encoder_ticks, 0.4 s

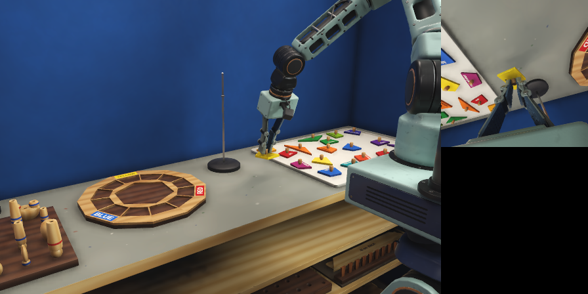R joints 47 46 67 127 -86 44 82, 500 44 103, 35 -3 -94, 8 100 0, 12. Torso joints 359. Base. Camera -357 744 448, 81 -51 -30, -53 -85 -2
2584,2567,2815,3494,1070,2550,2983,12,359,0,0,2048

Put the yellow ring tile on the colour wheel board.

2429,2667,2819,3352,1104,2576,2753,0,360,0,0,2048
